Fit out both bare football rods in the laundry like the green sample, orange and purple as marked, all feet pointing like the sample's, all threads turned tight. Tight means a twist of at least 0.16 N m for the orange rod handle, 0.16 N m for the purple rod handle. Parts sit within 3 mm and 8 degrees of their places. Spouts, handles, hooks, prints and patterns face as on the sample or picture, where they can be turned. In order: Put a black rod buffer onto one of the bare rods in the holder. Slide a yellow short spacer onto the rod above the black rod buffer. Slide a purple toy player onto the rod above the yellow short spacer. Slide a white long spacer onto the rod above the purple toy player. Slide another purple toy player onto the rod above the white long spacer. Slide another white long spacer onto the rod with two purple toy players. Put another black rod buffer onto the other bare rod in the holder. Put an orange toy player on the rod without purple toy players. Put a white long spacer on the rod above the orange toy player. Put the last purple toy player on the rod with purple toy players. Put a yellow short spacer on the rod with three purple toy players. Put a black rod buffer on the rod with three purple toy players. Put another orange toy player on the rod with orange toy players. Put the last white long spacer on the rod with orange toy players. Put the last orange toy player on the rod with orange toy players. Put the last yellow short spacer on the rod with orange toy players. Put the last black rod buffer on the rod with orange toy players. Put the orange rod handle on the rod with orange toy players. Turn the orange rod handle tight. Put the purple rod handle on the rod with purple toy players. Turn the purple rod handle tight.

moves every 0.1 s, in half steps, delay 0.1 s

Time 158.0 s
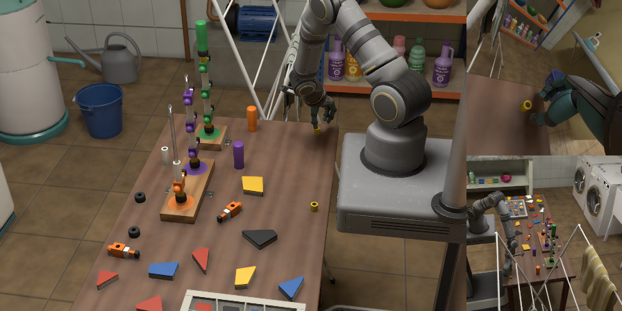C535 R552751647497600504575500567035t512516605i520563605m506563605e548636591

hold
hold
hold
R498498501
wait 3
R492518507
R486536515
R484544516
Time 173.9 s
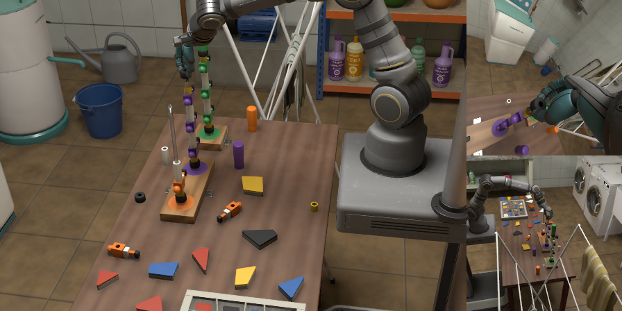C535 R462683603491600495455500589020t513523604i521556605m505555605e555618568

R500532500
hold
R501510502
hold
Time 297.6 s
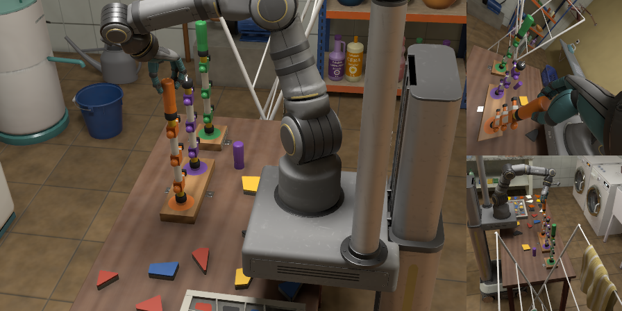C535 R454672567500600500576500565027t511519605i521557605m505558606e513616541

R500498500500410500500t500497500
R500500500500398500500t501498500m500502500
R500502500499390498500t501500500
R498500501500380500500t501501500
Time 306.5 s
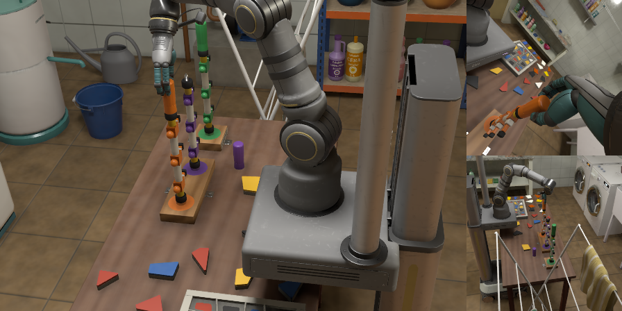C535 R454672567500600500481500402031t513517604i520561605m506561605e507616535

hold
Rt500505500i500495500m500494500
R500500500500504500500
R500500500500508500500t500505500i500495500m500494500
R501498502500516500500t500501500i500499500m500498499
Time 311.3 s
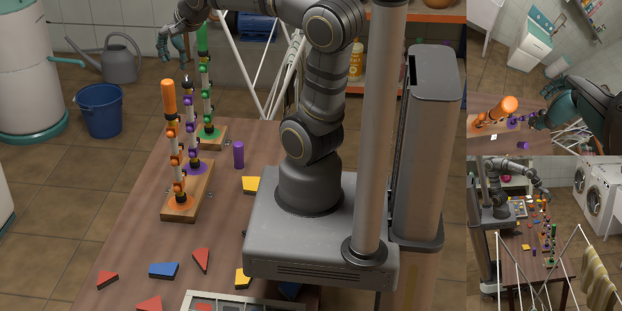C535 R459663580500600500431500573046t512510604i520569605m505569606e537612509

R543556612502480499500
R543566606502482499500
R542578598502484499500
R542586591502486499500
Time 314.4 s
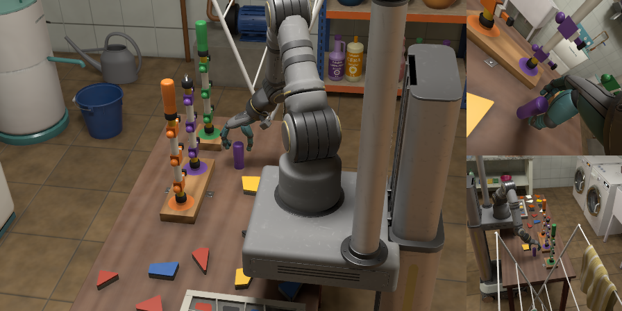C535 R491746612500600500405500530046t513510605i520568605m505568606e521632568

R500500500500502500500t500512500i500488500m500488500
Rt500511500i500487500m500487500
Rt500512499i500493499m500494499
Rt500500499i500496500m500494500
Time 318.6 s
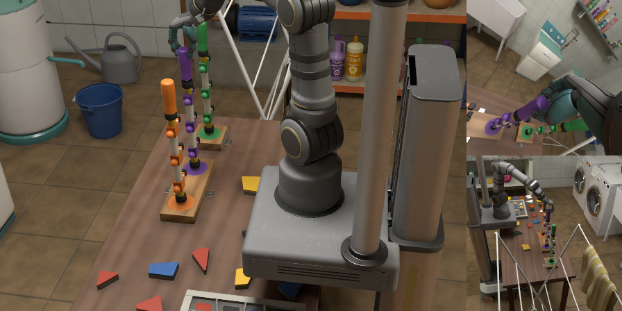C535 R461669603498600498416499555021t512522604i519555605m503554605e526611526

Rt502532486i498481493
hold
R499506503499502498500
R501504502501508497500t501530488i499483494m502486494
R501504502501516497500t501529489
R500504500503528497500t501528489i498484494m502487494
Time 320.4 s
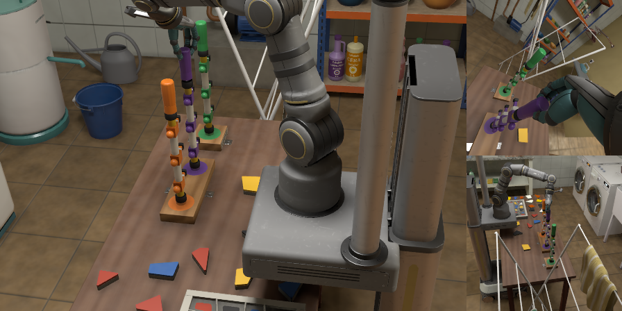C535 R462670603499600501576500565021t510521604i521554605m505555605e508617540

R498504501499594498500t507528490i496485495
R498504501500560500500
R498504501500530500500t508527491i497486495m499487495
Rt507526491
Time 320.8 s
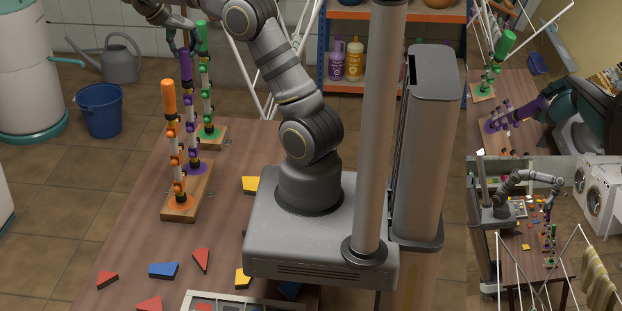C535 R462670603500600501597500526021t511521604i520555605m506555605e501623547

Rt507526491
Rm499488495
Rt505524493i497487496m499489496
Rt502511497i499494498m500495498
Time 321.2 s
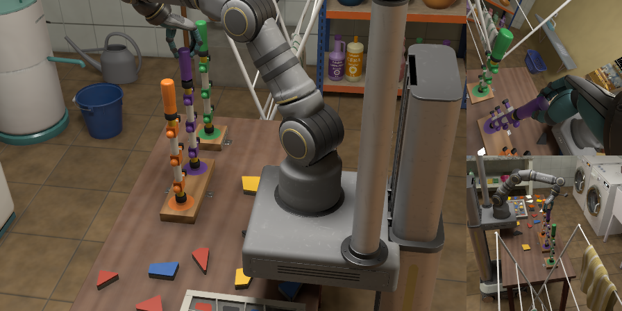C535 R462670603500600501597500525021t512521604i521554605m505554605e500624547

R497504503500498500500t499500500i501500500m501500500
R497504503500490500500t500499500i500501500m501501500
R497502503500480500500t500498500i500502500m500502500
R497502503500456500500t501498500i499502500m500502500
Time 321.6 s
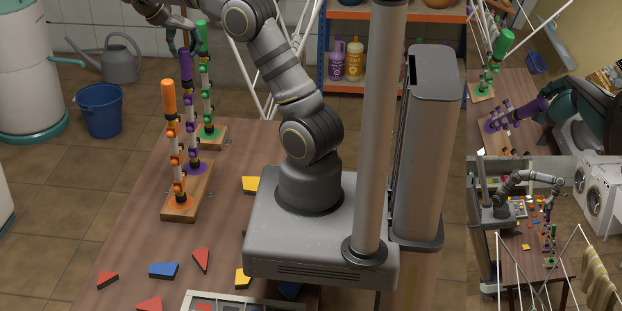C535 R462670603500600501595500530025t511519605i521556606m506556605e501623547

R498502501500430500500t501497500i500504500m500504500
R500500500500406500500i500505500m500505500
R500498500500390500500t501499500
R500498500502382499500i499502500m500502500
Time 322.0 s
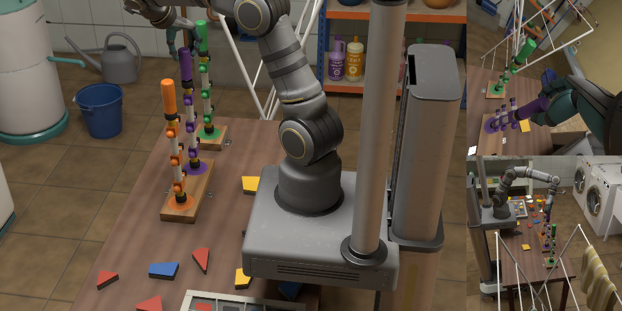C535 R461670603500600500568500573033t512516605i521561606m506562605e510616538

R500498500502378499500t501501500i499500500
R499498498502376499500m500499500
R500498500500376500500
R498500501500380500500
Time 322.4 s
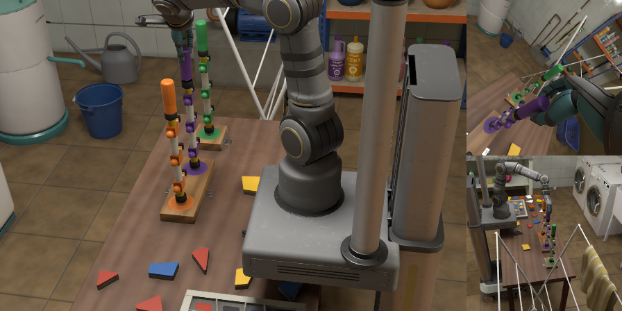C535 R462670603500600500499500600032t513517605i520561606m506561605e523611526

R499500503500386500500
R499498504503390501500
R499496504503392501500
R499498504502392499500
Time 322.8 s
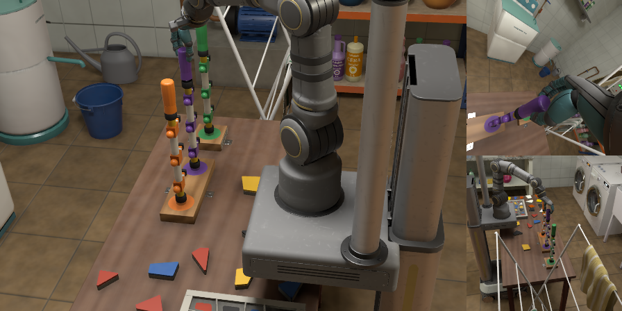C535 R462670603500600500436500577032t513517605i520561606m506561605e527610523

R497498503500386500500
R494498502500380500500
R496498501501376502500
R496500501501374502500
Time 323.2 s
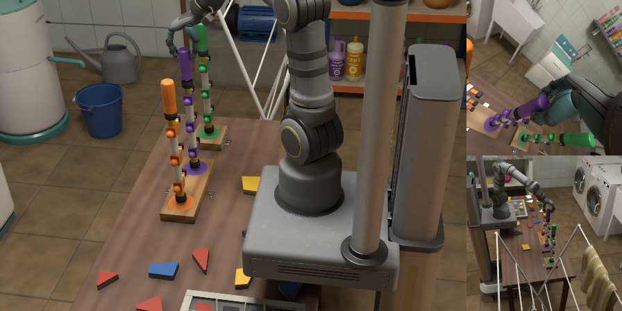C535 R462670603501600501401501517032t513517605i520561606m506561605e523612533

R498500501500374500500
R498500501500374500500e460548603
R500500500500376500500
R500502500498382501500
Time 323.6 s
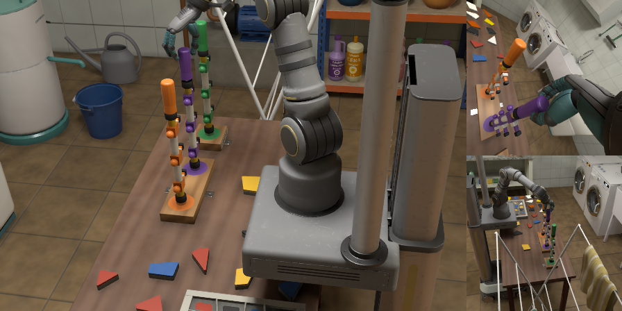C535 R461670603500600501413501451032t513517605i520561606m506561605e517616545

R500502500497398499500
R500500500499422498500
R499498498500456500500
R499498498500482500500
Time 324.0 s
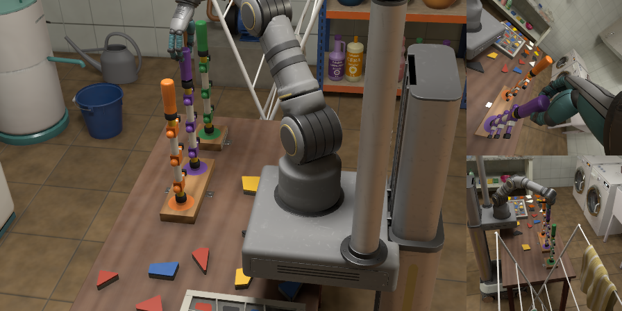C535 R462670603500600501457501410032t513517605i520561606m506561605e509628560

hold
hold
Rt500501500i500499500m500499500
Rt500505500i500494500m500495500
R498500501500502500500m500495500
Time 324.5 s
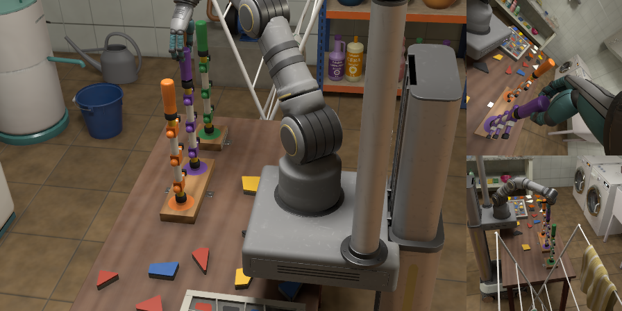C535 R462670603500600500458500409029t513518605i520560606m506560605e509629561

R498500501500506500500t500505500i500494500m500494500
R500500500500514500500t500501500i500498500m500499500
R501500502500532500500t501515496i499491498m499493497
R501500502500554500500t503529488i498484494m499486493
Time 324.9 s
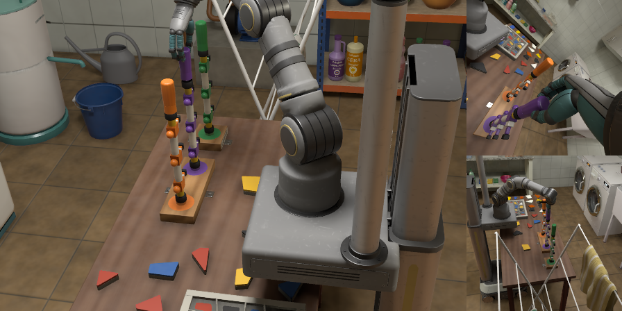C535 R461670603500600500451500413024t513521605i520557606m506557606e510627559

R500500500500582500500t505538481i497479491m499481490
R500500500500608500500m499482491
R500498500500622500500i496479492m499480491
R500498500500628500500
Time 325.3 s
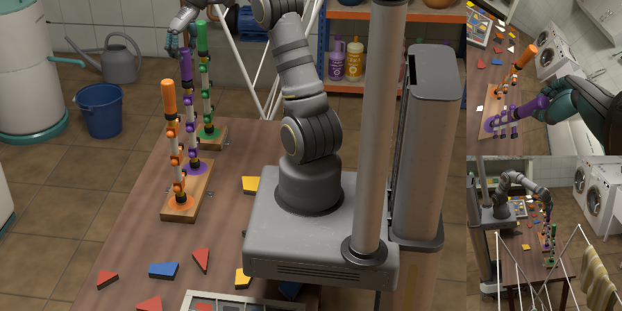C535 R462670603500600500411500455021t513523604i521556605m506557605e517617547

R498500501501628502500
R500500500501628502500t505535483i496481493m497481491
R500500500500624500500t506532485i496483494m496482492
R500500500500620500500t506529488i496485495m496484494
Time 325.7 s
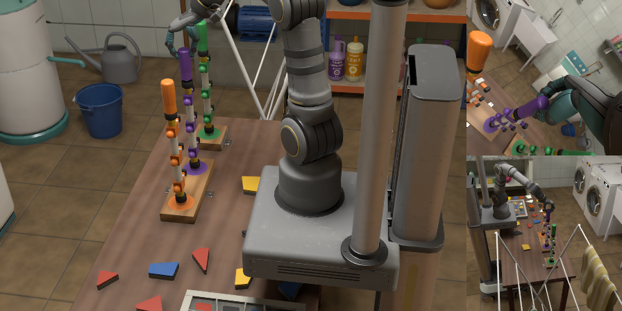C535 R462670603500600500405500532021t511523604i522555605m508557605e524611530

R498500501500616500500t506527489
R499500503500610500500m498485494
R499500503500608500500t504526490
R498500501502608499500m500486494
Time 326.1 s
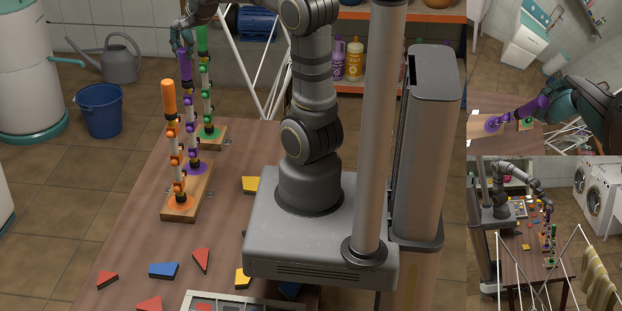C535 R462670603500600499447501585021t514523604i521556606m504556605e527610523

R499500503503614501500
R499500503503620501500t503527489
R499500503502626499500t503529488i497483494m500486494
R497500503500630500500
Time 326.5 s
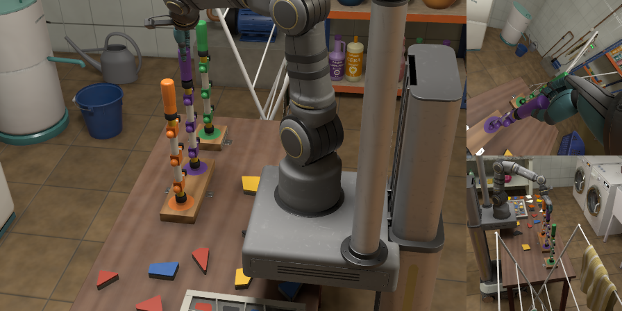C535 R462670603500600500516500599021t514522604i521556606m505556605e521611528

R497500503500630500500t502530487m499485493
R499500503500630500500
R499500503500626500500
R501500502500606500500t503531487i498483494e433552566
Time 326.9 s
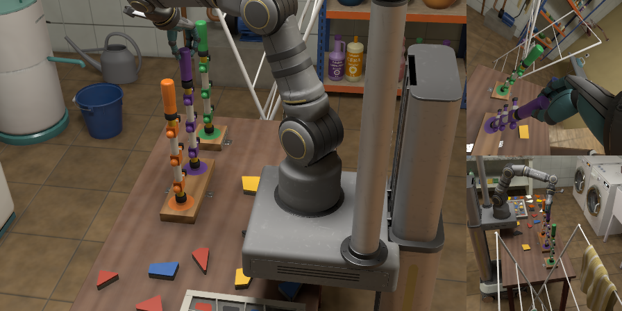C535 R461670603500600501581500558021t513522604i520556605m505556605e507618541

R501500502500580500500
R501500502500546500500
hold
R501500502498506501500
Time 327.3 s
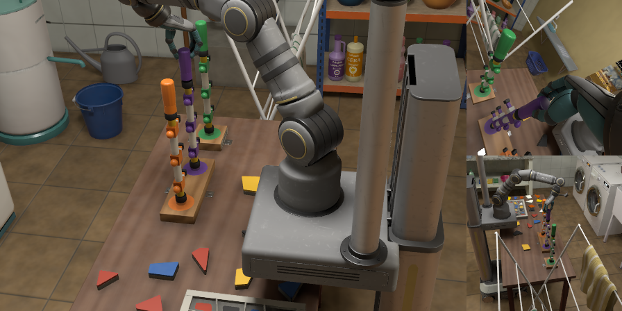C535 R461670603500600501597499526021t513522604i521556605m505556605e500624547

hold
Rt504530488m500485494
Rt502522493i498489497m500490496
Rt501507498i499497499m500497499
R501500502500496500500t500499500i500501500m500501500
R501500502500486500500t500499500i500501500m500502500
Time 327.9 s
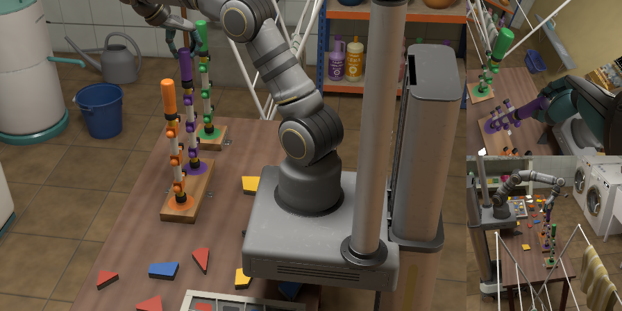C535 R462670603500600501597500525024t512520604i521556606m505557605e500624548

R500500500500470500500t500499500i500502500m500502500
R498500501500444500500t500499500i500503500m500503500
R500500500500420500500t500496500i500505500m500504500
R500498500500398500500t500497500i500503500
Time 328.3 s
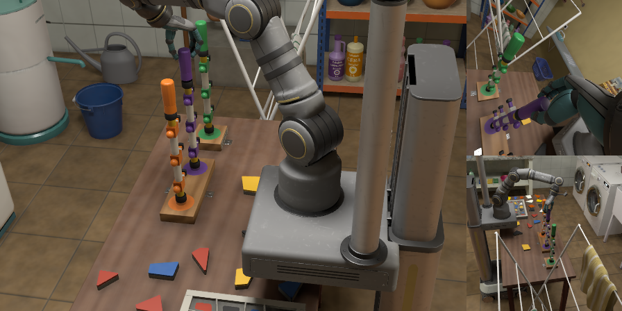C535 R461670603500600501589500546028t512519605i521559606m505559605e503621545

R500498500500386500500t500498500m501501500
R499498498500380500500t501500500i499500500
R500500500500378500500t500501500
R500500500500376500500
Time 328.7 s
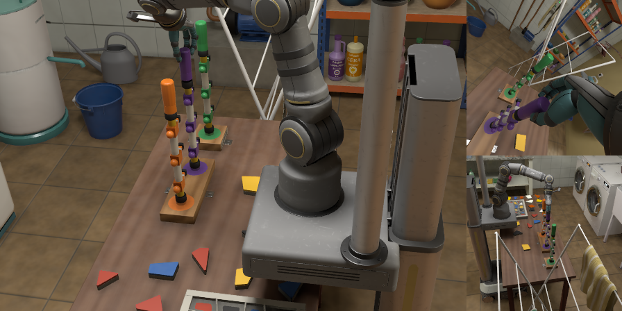C535 R462670603500600500530500596032t513517605i520561606m505561605e519612531

R500498500502378499500t500501500
R498498501502382499500
R498498501500388500500
R499498504500392500500
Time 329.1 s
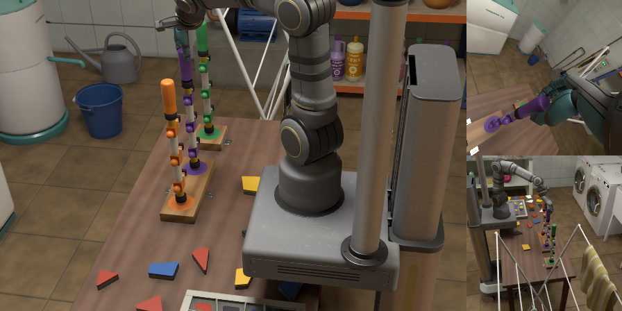C535 R462671602500600500466500594031t513517605i520561606m506561605e526610524

R499498504503392501500
R499498504503388501500
R497498503500382500500
R494498502500378500500
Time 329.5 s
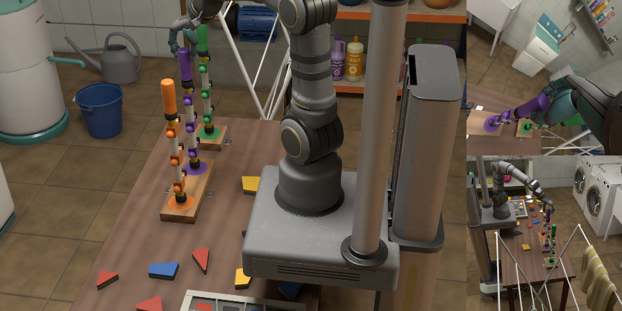C535 R462670603501600500415500553031t513517605i520561606m506561605e527610525

R496500501501376502500
R496500501501374502500
R498500501501374502500e461540601
R498500501500376500500
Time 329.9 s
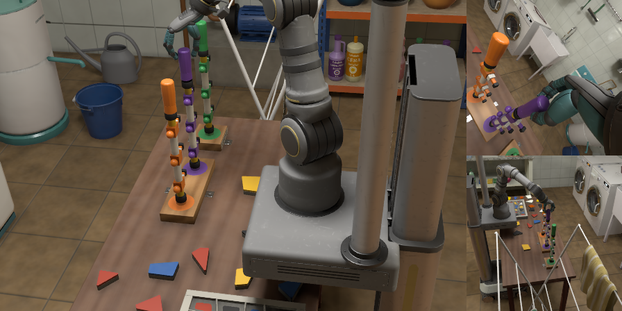C535 R461670603500600501402500480031t513517605i520561606m506561605e520613538

R500500500500376500500
R500500500499388498500
R500500500499406498500
R500500500499436498500
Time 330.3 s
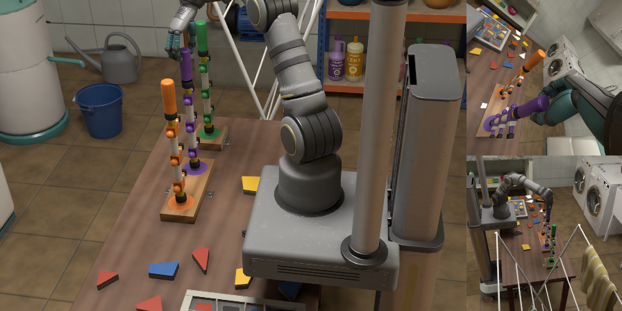C535 R461670603500600501446501416031t513517605i520561606m506561605e511626558

hold
R499500498500488500500
hold
hold
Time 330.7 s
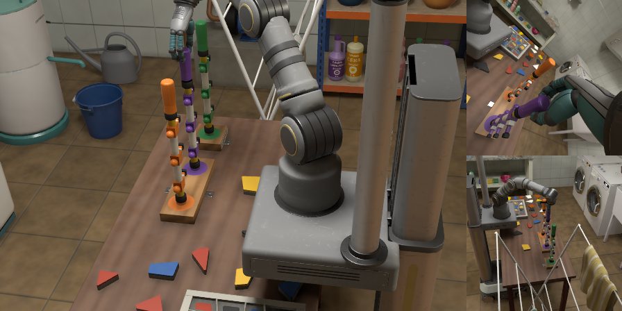C535 R462670603500600501459501409031t513517605i520561606m506561605e509629561

hold
R500500500500502500500t500505500i500494500m500495500
R500500500500504500500
R500500500500508500500t500505500i500494500m500495500
R500498500500514500500t500501500i500498500m500499500
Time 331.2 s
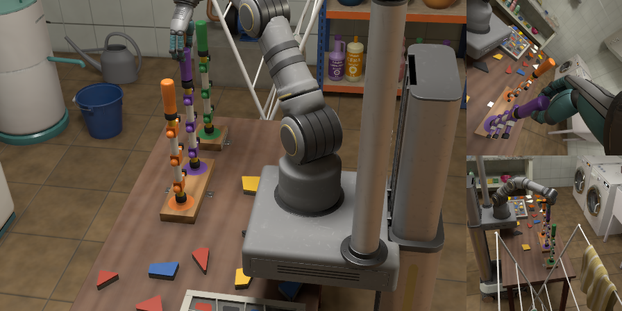C535 R462670603500600501457501410025t513520605i520558606m506558606e509628560

R498498501500532500500t501515496i499491497m499493497
R498500501500552500500t503529489i498484495m499486494
R498500501500584500500t505538481i497479492m499481491
R500498500500608500500
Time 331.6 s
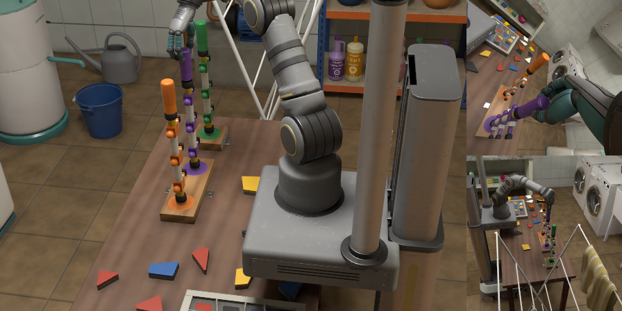C535 R461670603500600501433501426021t513523604i521557606m505556605e513623555

R500498500501624502500i497478492m499481492
R500498500501630502500t505537481
R498500501501630502500t505536482i496479492
R498500501500630500500t505534484i494481493m501484493
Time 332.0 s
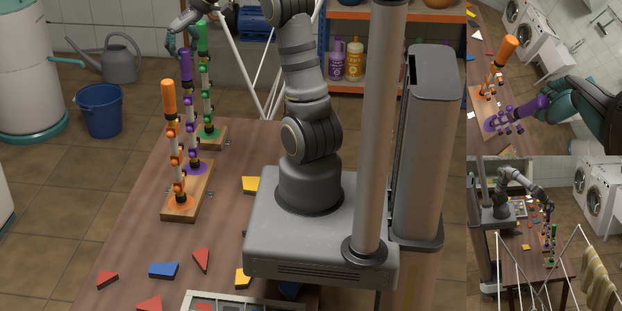C535 R462670603500600501400500495020t512523604i523555606m503555605e521613538

R498500501500626500500t505530487i495483494m501486494
R498500501500622500500t505526490i497485495m502488495
R498500501501616502500t504524491i497486495m501489495
R498500501501610502500t504522492m501490496
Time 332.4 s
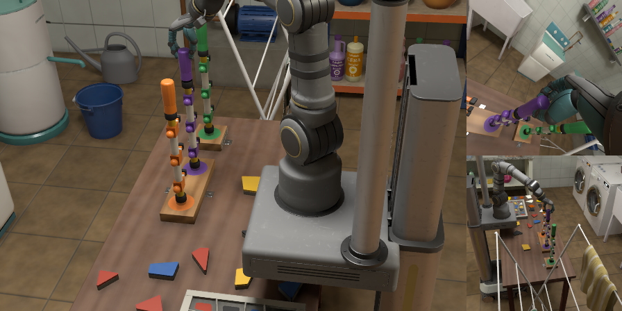C535 R462670603501600500419501558021t512523604i521556606m505556605e526611527

R496500501501608502500i497486496
R496500501500610500500t504524491i497484495m500488495
R497500503500616500500t504528489i497483494m500486494
R497500503502624499500t504529488i497482494m500485494
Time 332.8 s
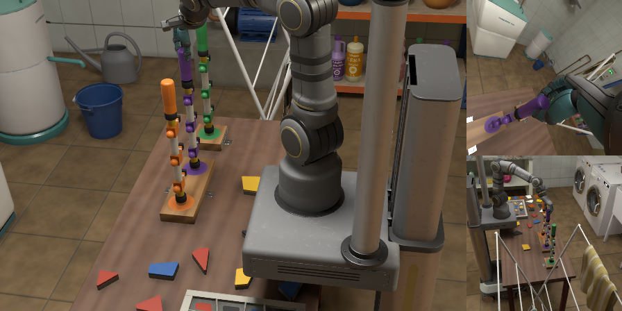C535 R462670603499600499481501598021t513523604i521557606m505556605e525610524

R497500503502628499500t504530487i497481493
R497500503501632497500
R497500505499632498500
R497500505499632498500
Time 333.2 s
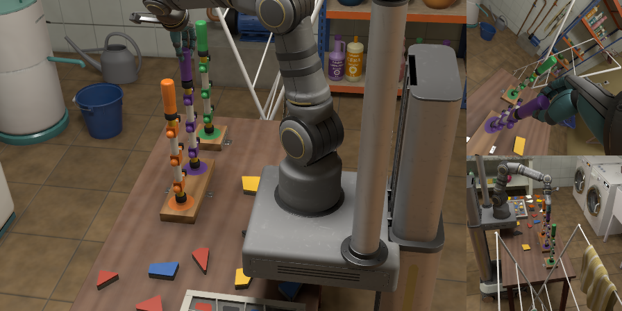C535 R462670603499600500556500583021t511523604i521556605m506556605e513614535

R499500504500628500500t506530488i496483494
R499500503499608498500t507529488i496484494m499486494e433556566
R501500502499582498500t508528489i496485495
R501500502499548498500t507527490i497485495m499487495
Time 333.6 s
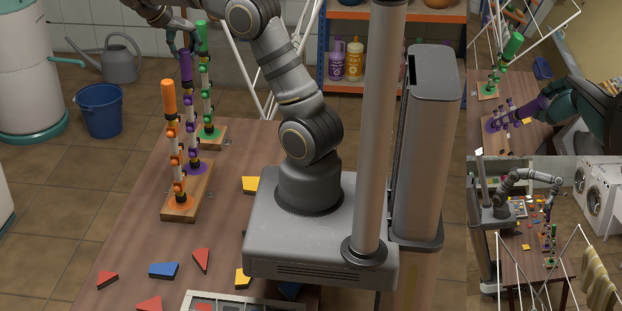C535 R461670603499600501596500529021t511522604i520556605m505556605e501623547

hold
hold
hold
Rt503520494i498489497m501492497
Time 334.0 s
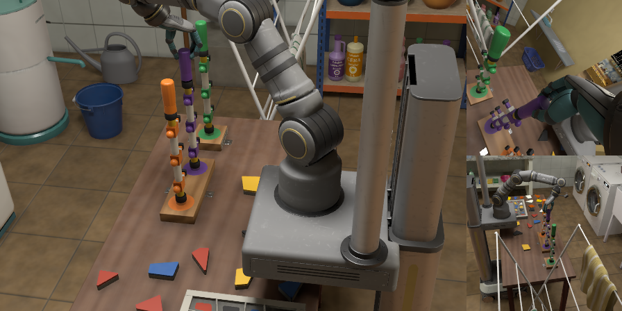C535 R461670603500600501598500520021t513522604i520556606m504556605e499625548

R501500504498496501500t501506499i499497499m500498499
R501500504498486501500t500499500i500501500m500501500
R499500503500472500500t500499500i500501500m500502500
R499500503499448498500t500499500i500502500m500502500
R499500503499424498500t501499500i500503500m500503500
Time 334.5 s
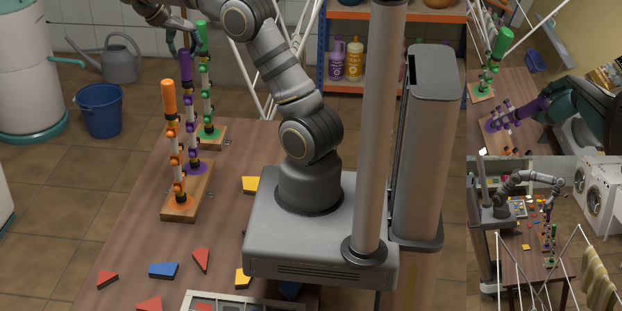C535 R461670603499600501595500530026t512520605i520558606m504558605e502622546

R500498500499400498500t501495500i500505500m500505500
R502498499500384500500i500503500m501504500
R502498499500376500500t500498500m501501500
R499500498500374500500t500501500i500499500
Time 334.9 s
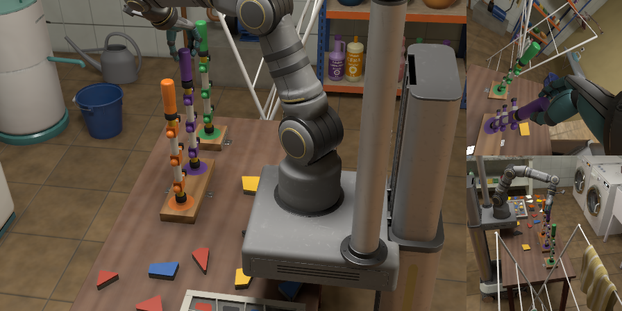C535 R462670603500600500560500580034t513516605i520562606m505562605e514614535

R497500499500376500500
R498500501500376500500
R501498502500380500500
R501498502501386502500
